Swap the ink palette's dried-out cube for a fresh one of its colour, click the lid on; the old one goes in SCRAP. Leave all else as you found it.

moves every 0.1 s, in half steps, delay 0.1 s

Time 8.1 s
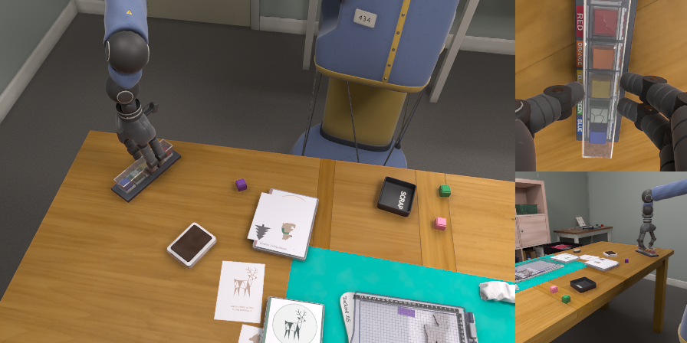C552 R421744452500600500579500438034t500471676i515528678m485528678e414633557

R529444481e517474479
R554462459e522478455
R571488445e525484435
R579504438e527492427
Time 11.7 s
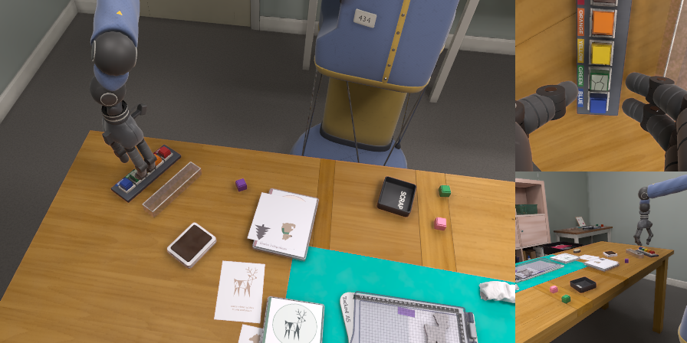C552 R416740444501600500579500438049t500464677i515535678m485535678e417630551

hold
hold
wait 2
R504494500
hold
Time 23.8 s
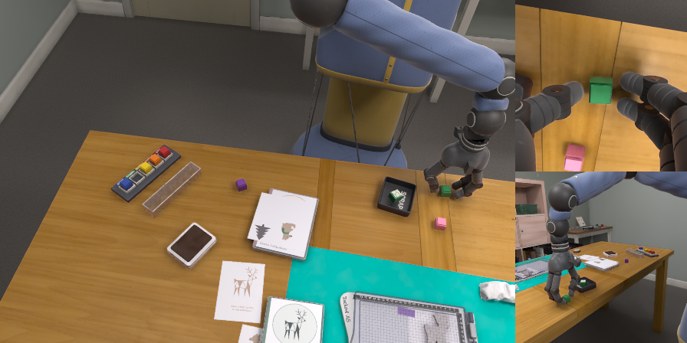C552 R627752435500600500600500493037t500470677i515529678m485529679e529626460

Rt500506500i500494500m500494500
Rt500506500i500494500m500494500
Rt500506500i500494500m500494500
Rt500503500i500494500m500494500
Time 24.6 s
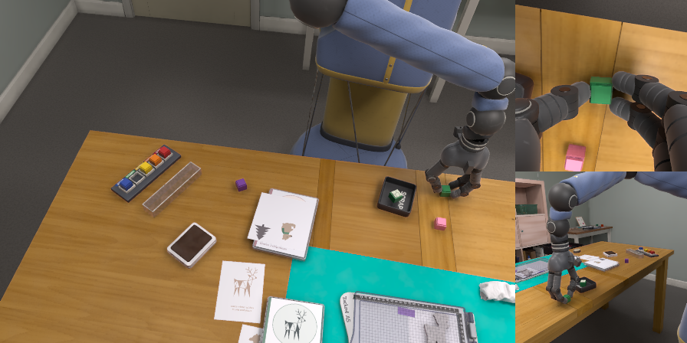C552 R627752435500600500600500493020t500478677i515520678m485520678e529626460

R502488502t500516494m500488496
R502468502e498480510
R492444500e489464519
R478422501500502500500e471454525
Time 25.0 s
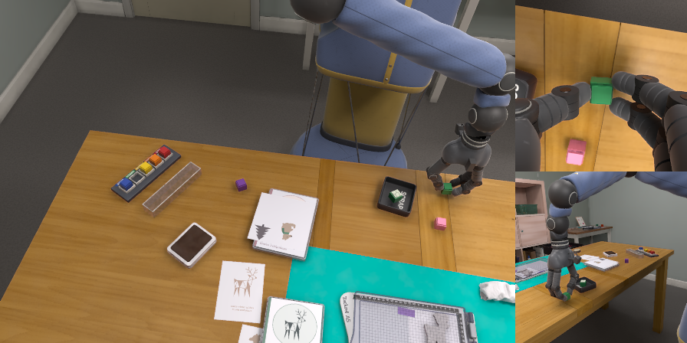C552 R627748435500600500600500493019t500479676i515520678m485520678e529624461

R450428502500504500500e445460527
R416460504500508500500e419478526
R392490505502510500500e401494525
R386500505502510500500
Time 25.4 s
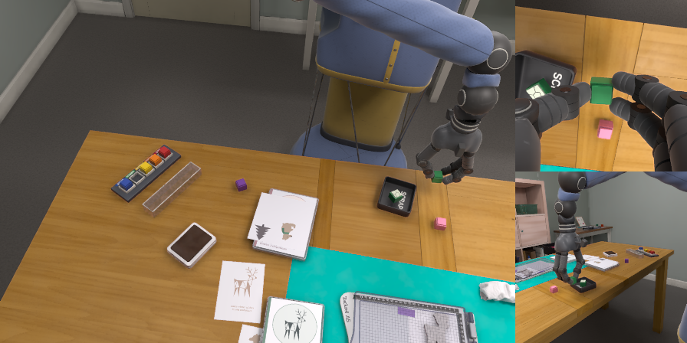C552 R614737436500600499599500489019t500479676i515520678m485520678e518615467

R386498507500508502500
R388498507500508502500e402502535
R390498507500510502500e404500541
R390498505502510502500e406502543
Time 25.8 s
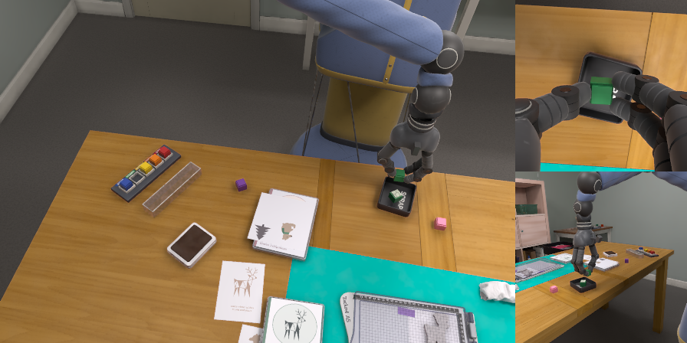C552 R589737437500600500599499483019t500479676i515520678m485520678e496615473

R388498505502510502500e408504544
R388496505500508502500e410504548
R390496505500508502500e412506552
R390498507500510502500e418508554
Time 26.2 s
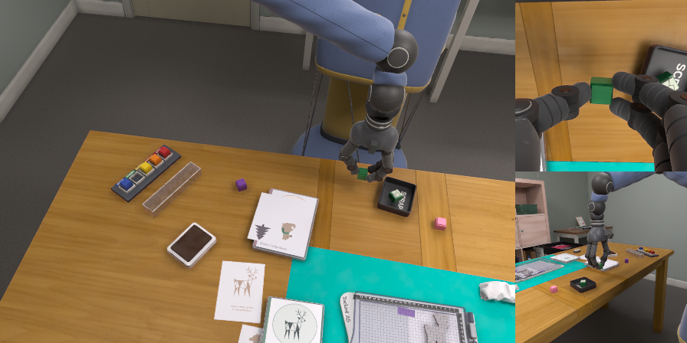C552 R565737438500600500597500476019t500479676i515520678m485520678e476616483

R390498507500510502500e419508558
R388498505500508502500e421510560
R388496505500508502500e425512562
R390498505500510502500e429512563
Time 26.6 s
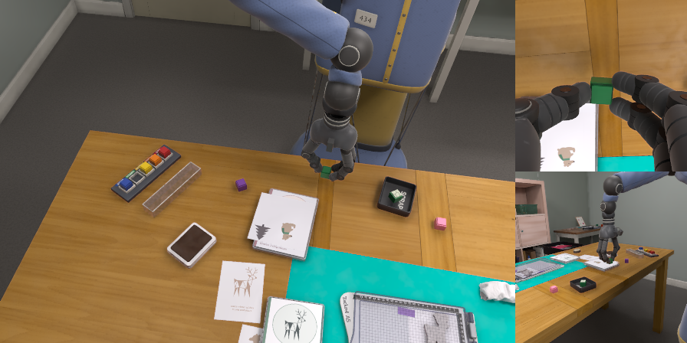C552 R541737439500600500595500470019t500479676i515520678m485520678e458617496

R390496505500510502500e433512563
R390496507500510502500e437514563
R390496507500510502500e439514565
R390498505500508502500e445516563
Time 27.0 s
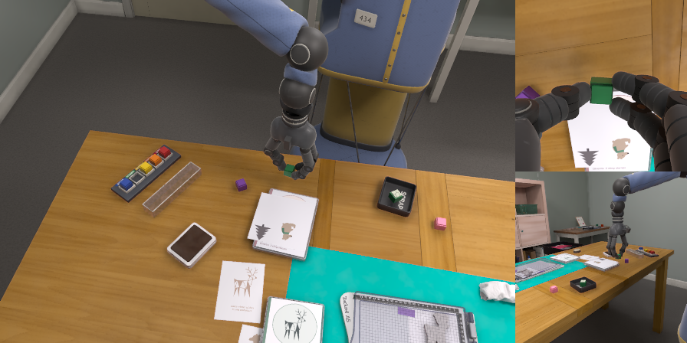C552 R514737441500600500593500462019t500479676i515520678m485520678e440620514

R390496503500508502500e447518563
R390496505500510502500e451518562
R390498507500510502500e457516560
R388498505500510502500e461518556
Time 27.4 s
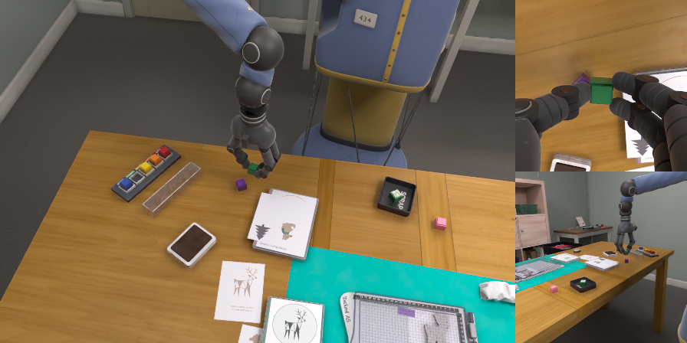C552 R493737441501600500590500457019t500479676i515520678m485520678e432623524

R388498505500510502500e463520554
R390496505500508502500e466518552
R390496507500508502500e472518545
R390494505500510502500e474518543
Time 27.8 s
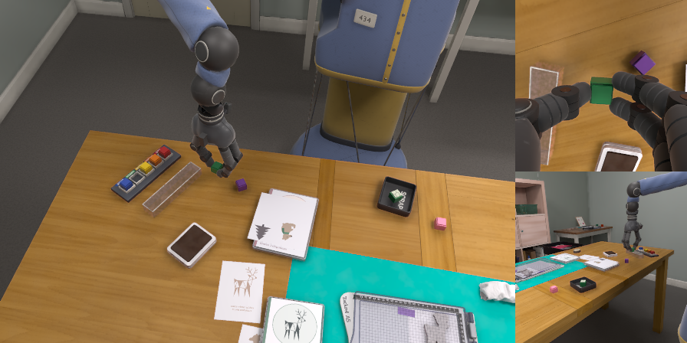C552 R466737442501600500587499451019t500479676i515520678m485520678e423627539

R390496505500510502500e476518541
R388496505500510502500e480518535
R388498505500508504500e482516533
R390496505498508504500e485516525
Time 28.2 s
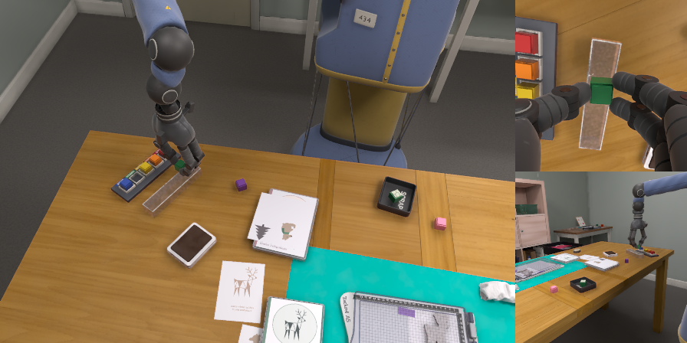C552 R445737443501600500584499445019t500479676i515520678m485520678e419630545

R392500505500510502500e487516521
R394506505500510502500e489518513
R412516504500508504500e490520506
R440522503e492520500
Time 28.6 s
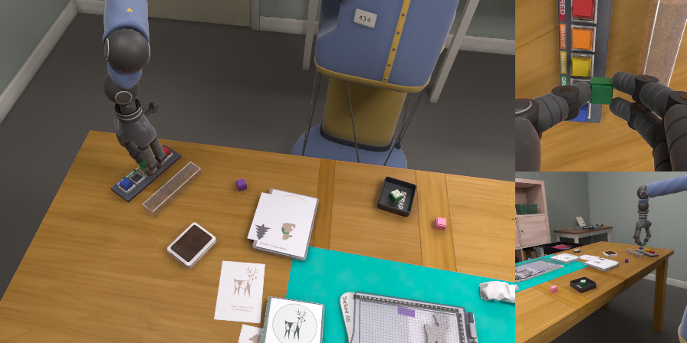C552 R422739445501600501580499440019t500479676i515520678m485520678e416633550

R470518501500502502500e496516498
R490508500e498510496
Re500504498
R504496502498500502500
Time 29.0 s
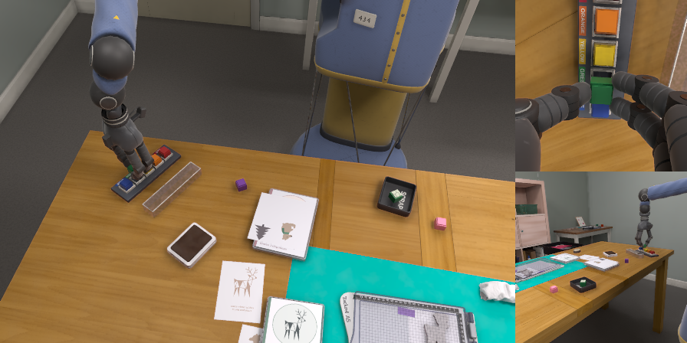C552 R415742445501600501579500439019t500479676i515520678m485520678e415635551

R504496502
hold
hold
hold
R504496500
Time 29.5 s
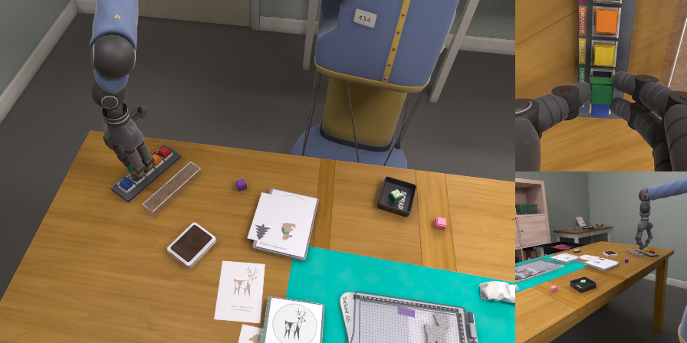C552 R415742445500600500579500439019t500479676i515520678m485520678e415635551

hold
hold
hold
R502506502
R502516502
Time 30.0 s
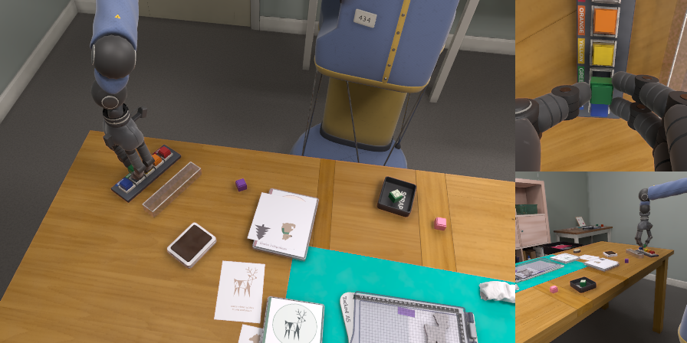C552 R415742444500600500579500439019t500479676i515520678m485520678e415635551

R500520500
R500516500
R502514500
R502512502
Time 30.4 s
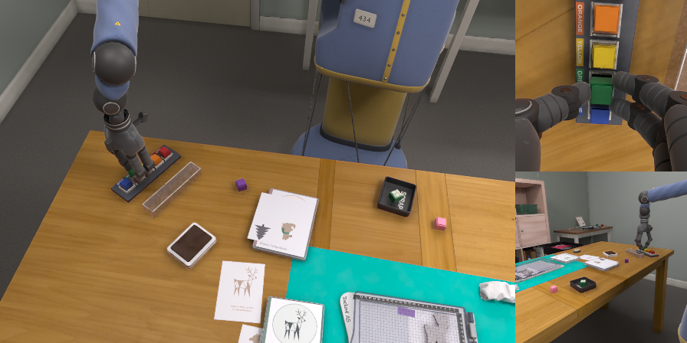C552 R415747444500600500579500439019t500479676i515520678m485520678e415637551

R502510502
R502508502
R502504502
hold
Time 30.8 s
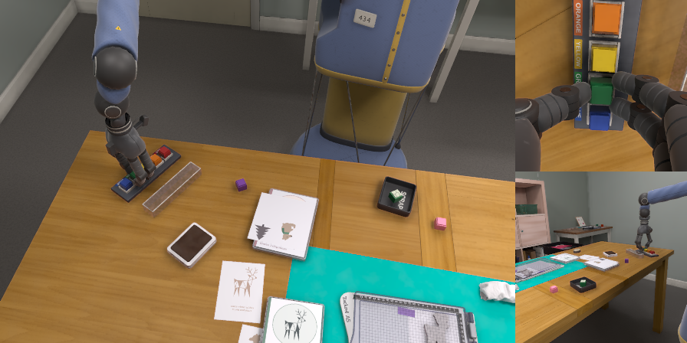C552 R415750444500600500579500439019t500479676i515520678m485520678e414639550

hold
Rt500511496i500492497m500491497
Rt500504499i500497499m500497499
Rt500499500i500501500m500501500
Rt500498500i500502500m500502500
Rt500497500i500503500m500503500
Rt500496500i500504500m500504500
Rt500488500i500511500m500511500
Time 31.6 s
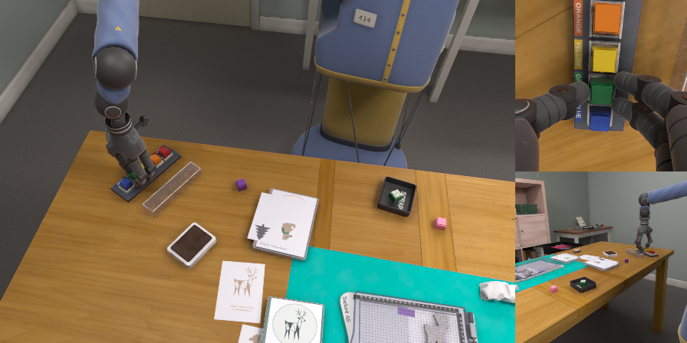C552 R415750444500600500579500439026t500475677i515524678m485524678e414639550

Rt500485500i500514500m500514500
hold
Rt500494500
hold
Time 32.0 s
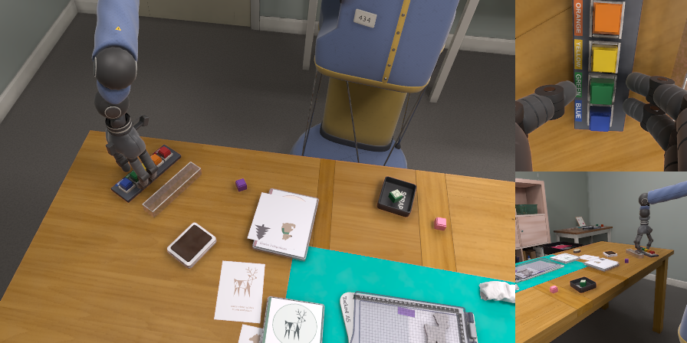C552 R415750444500600500579500439053t500461677i515537678m485537678e414639550

hold
R502494502
R502480502
R506464500e508482496
R518442495e512474491
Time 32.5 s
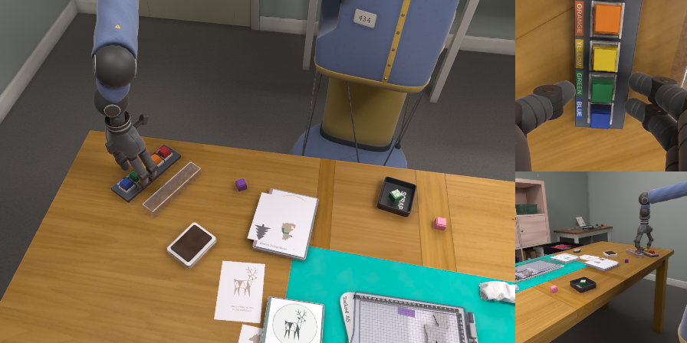C552 R415746444500600500579500439055t500461677i515538678m485538678e415637551

R535434488e515472485
R563450479
R585480472
R593500470
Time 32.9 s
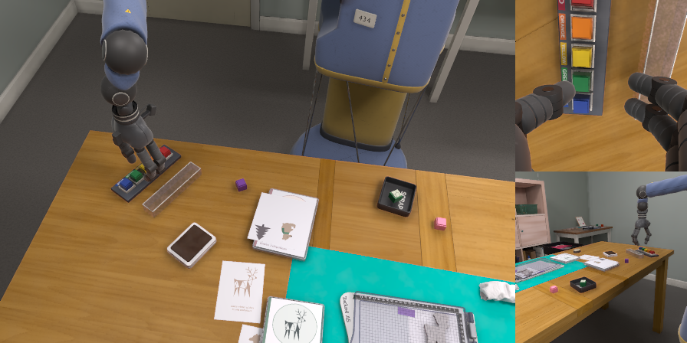C552 R425737441500600500579500439055t500461677i515538678m485538678e417632549

R589506470e518494453
R567510481
R543510488
R520510497
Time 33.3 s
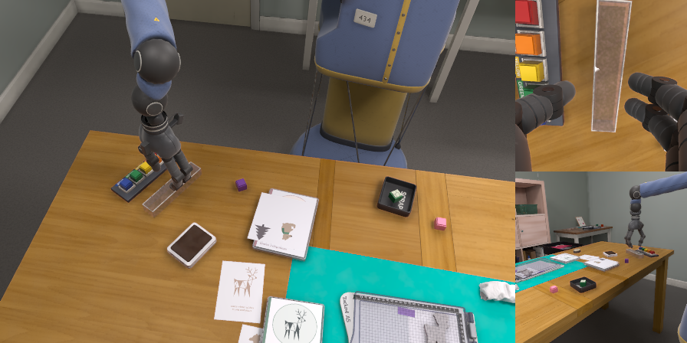C552 R440739436499600500579501438055t500461677i515538678m485538678e421630540

hold
hold
hold
R502510500
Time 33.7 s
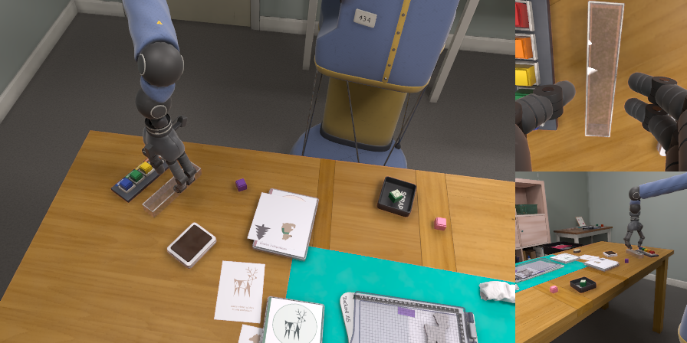C552 R442740435500600500579500439055t500461677i515538678m485538678e421631539

R502524500
R502536502
R502538502
R502536502
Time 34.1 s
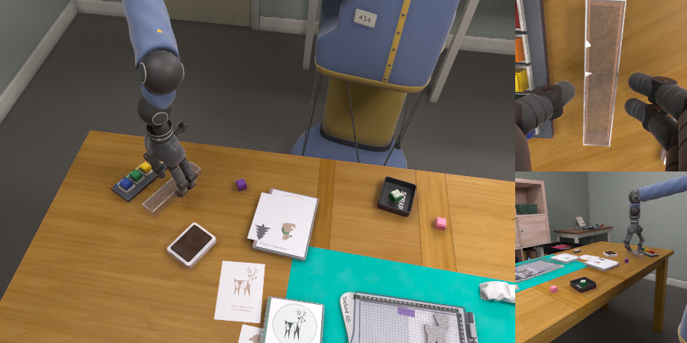C552 R442748435500600500579500439055t500461677i515538678m485538678e420635538

R502528502e500514490
R502514502
hold
hold
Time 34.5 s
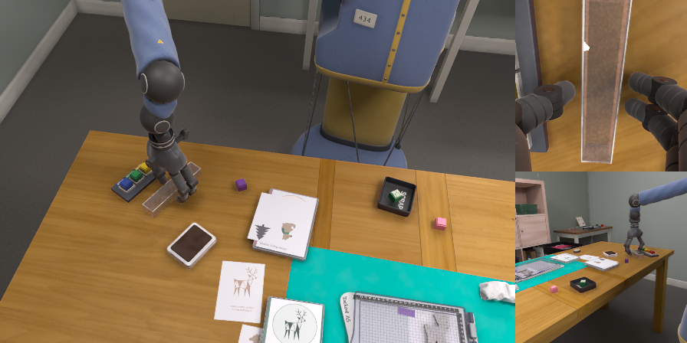C552 R442752435500600500579500439055t500461677i515538678m485538678e420636537

Rt500505500i500496500m500495500
Ri500495500
Rt500505500i500495500m500494500
Rt500506500i500495500m500494500
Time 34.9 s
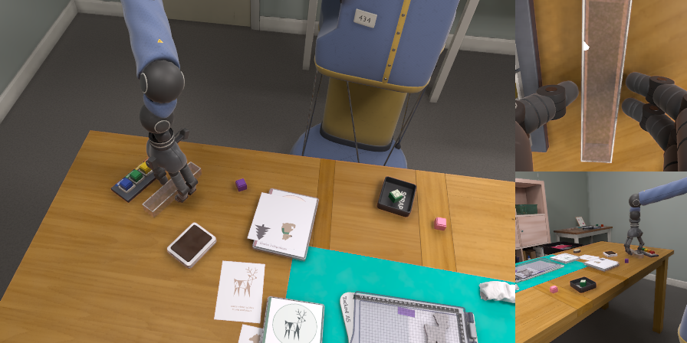C552 R442752435500600500579500439046t500465677i515534678m485533678e419636537

Rt500506500i500495500m500494500
Rt500506500i500495500m500494500
Rt500501500i500495500m500494500
Rt500501500i500499500m500499500
Rt500510497i500494498m500493498
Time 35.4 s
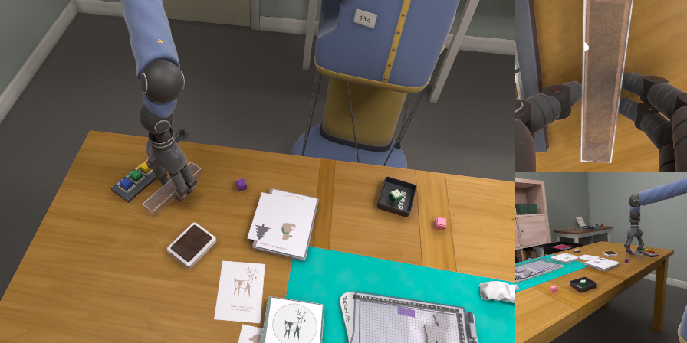C552 R442752435500600500579500439037t500469677i515529678m485528679e419636537

Rt500519494i500489497m500488496
R502494500t500525491i500484495m500482494
R502480500t500523491i500484495
R500462502t500523492i500483495m500481494
R494436506
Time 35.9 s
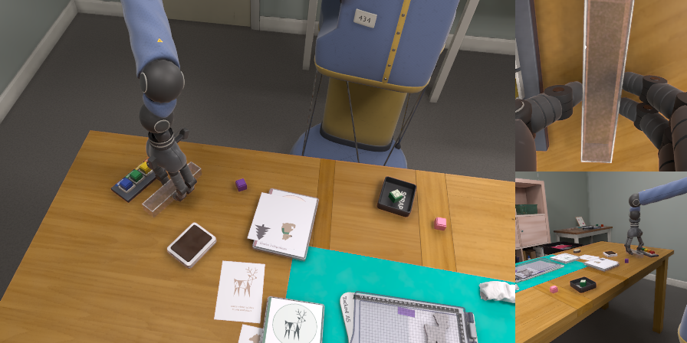C552 R442751435500600500579500439034t500472676i515528678m485528678e420636538

R485422517
R462440536e492482540
R436470553e483496555
R427496562
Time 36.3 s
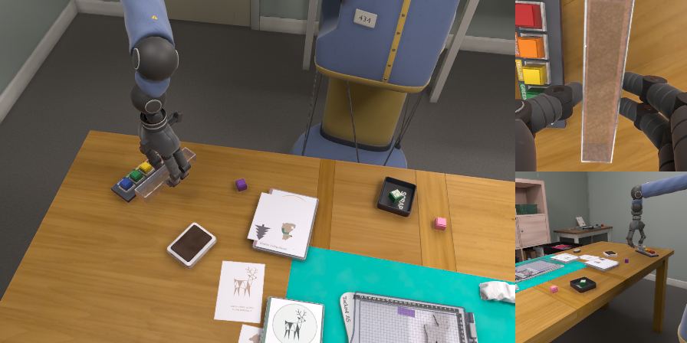C552 R437738439500600499579500439034t500472676i515528678m485528678e419631544

R431506559
R448512545
R469514525
R488510511
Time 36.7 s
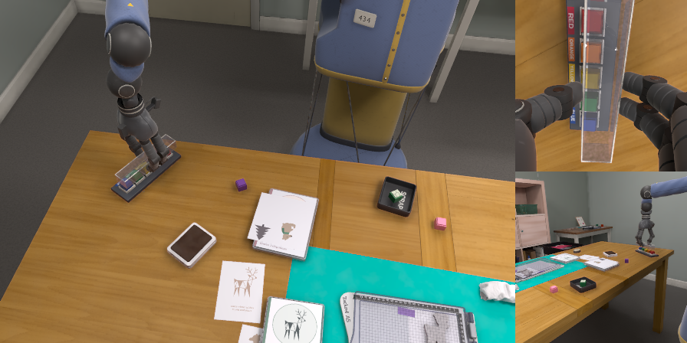C552 R423739450501600499579499439034t500472676i515528678m485528678e414635557

hold
hold
hold
hold
R502504502
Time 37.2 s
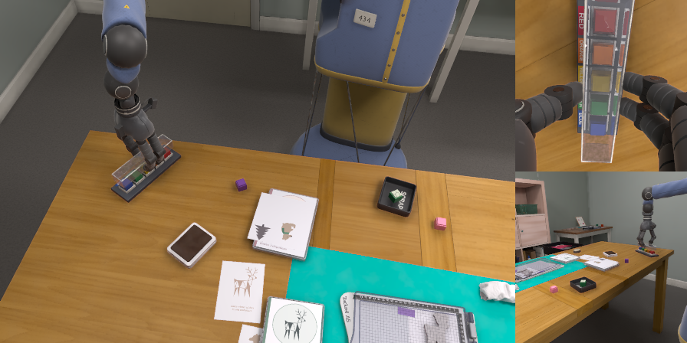C552 R421741452500600500579500439034t500472676i515528678m485528678e413636558

R502512502500498500500
R500518502
R500516502500498500500e500506494
R502516502
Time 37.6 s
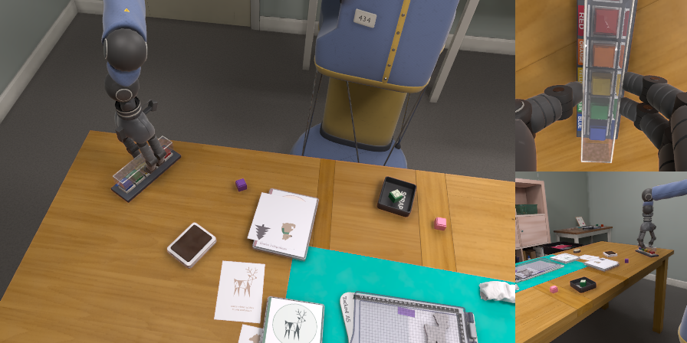C552 R421745452500600500579500439034t500472676i515528678m485528678e413637558

R504514502
R502514502
R502512502
R502506502
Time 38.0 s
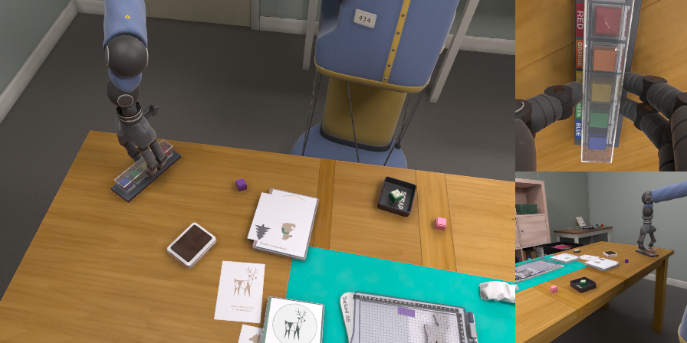C552 R421748452500600500580500440034t500472676i515528678m485528678e412638557

R502500502
hold
hold
R502506502
R502514502
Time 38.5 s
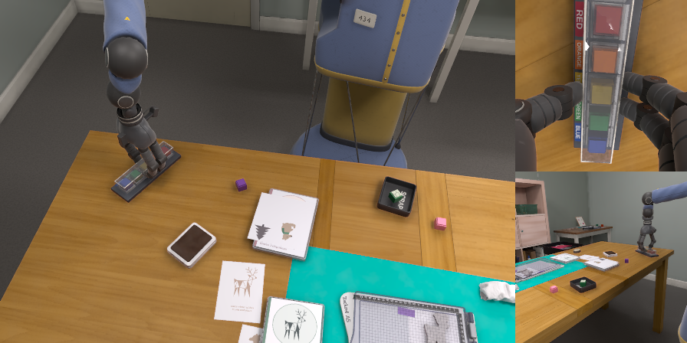C552 R421749452500600500580500440034t500472676i515528678m485528678e412639557

R502522502
R502528502
R502528502
R502530502
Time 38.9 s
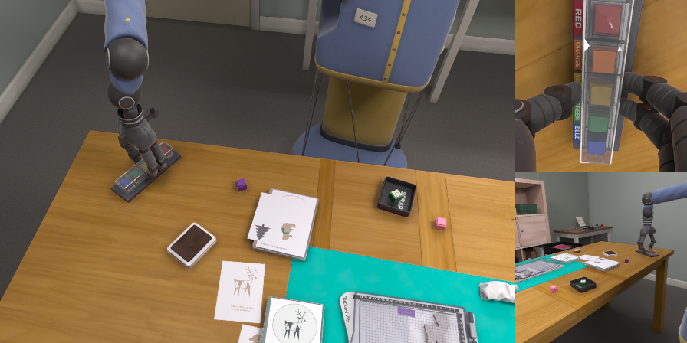C552 R421750452500600499580500440033t500472676i515527677m485527678e412640557

R500522504
R500514504
R500504504
R502498504
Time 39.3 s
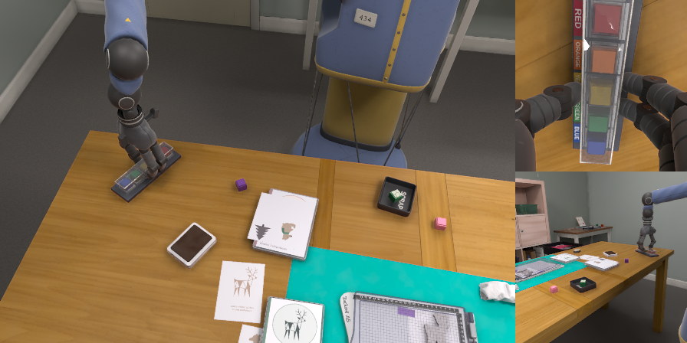C552 R421750452500600500580500440033t500471676i515527677m485527678e412640557

R502494502e502494498
R502492502
R502492502
hold
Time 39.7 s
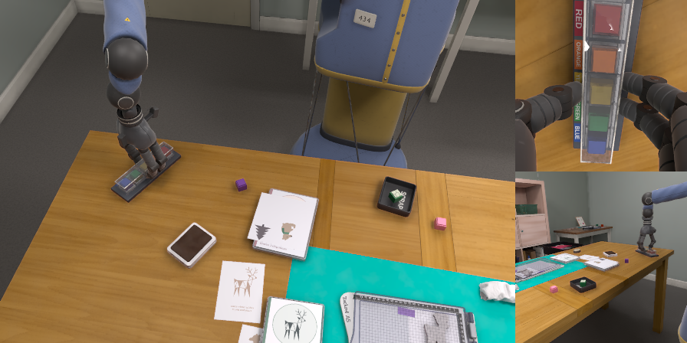C552 R421749452500600500580500440034t500472677i515528678m485528678e412639557

hold
Rt500512496i500491497m500490497
R502494502t500499500i500499500m500499500
Rt500498500i500501500m500501500
Rt500497500i500502500m500502500
Rt500497500i500503500m500503500
Rt500493500i500508500m500508500
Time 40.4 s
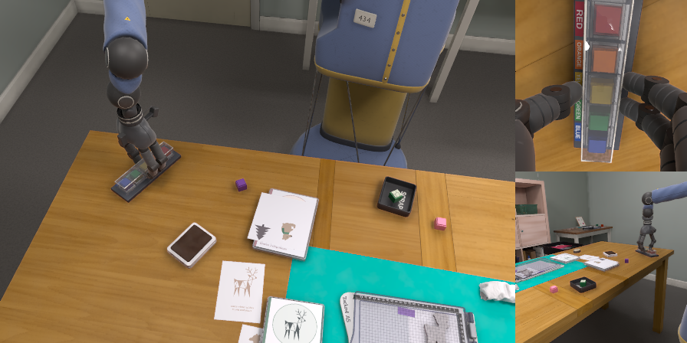C552 R421749452500600500580500440039t500469677i515531678m485530679e412639557

Rt500488500i500513500m500513500
Ri500510500
hold
Rm500502500
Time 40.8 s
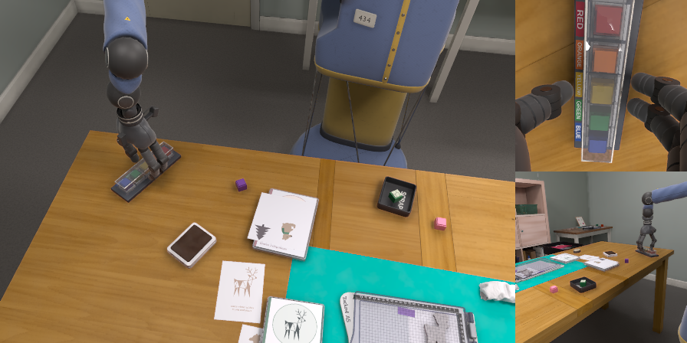C552 R421749452500600500580500440062t500457677i515542678m485542679e412639557

hold
Rt500499500
R502488502
R502470502
R504446500
R504422500
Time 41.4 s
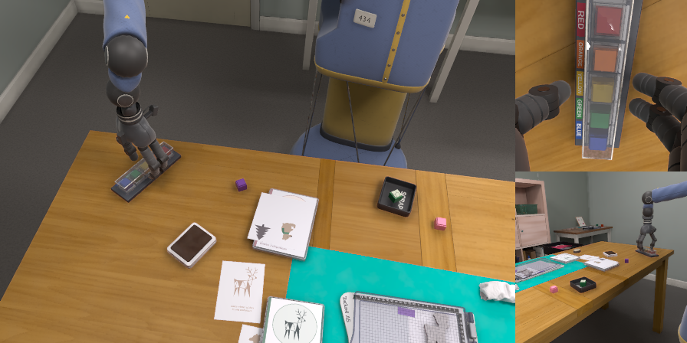C552 R421747452500600500580500440064t500456677i515543678m485543679e412638558

R502406500e514462499
R502402500e516458501
R502414500e516460499
R502436502e514468497
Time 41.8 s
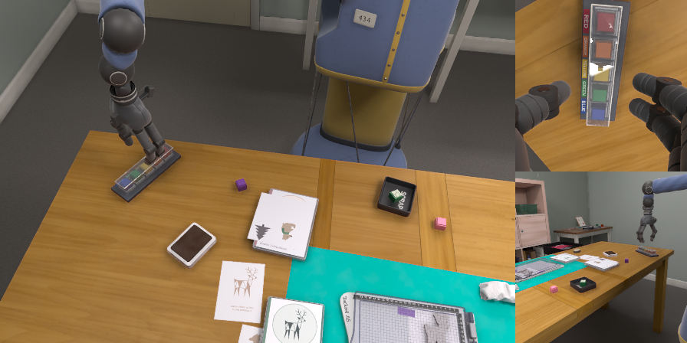C552 R421729452500600499580500440064t500456677i515543678m485543679e415630559

R502460502e512474495
R502482502
hold
R502498502
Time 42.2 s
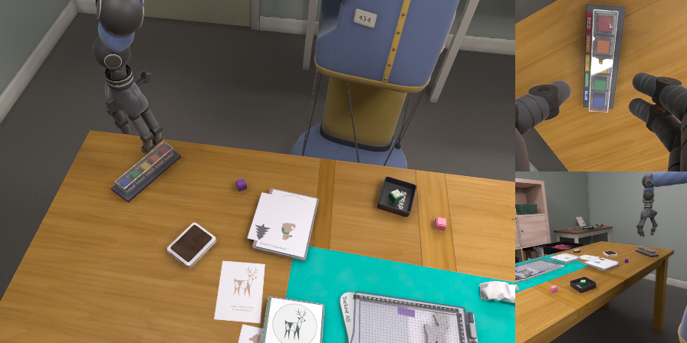C552 R421720452500600500580500440064t500456677i515543678m485543679e417625560

hold
hold
hold
hold
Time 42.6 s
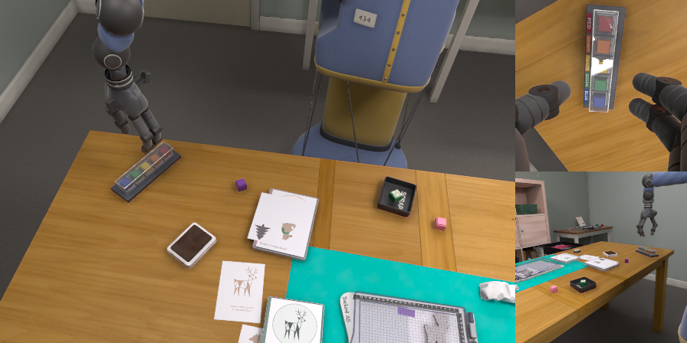C552 R421720452500600500580500440064t500456677i515543678m485543679e417625560

hold
hold
hold
hold
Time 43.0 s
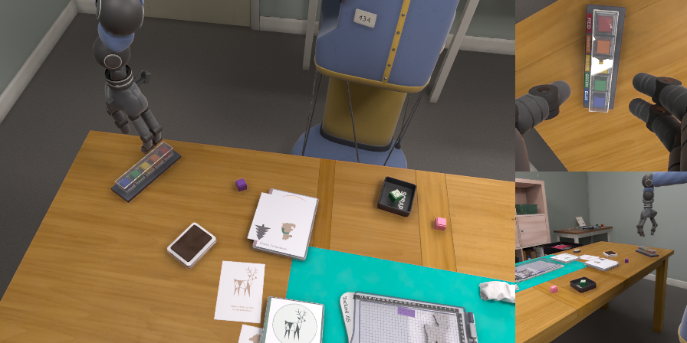C552 R421720452500600500580500440064t500456677i515543678m485543679e417625560

done
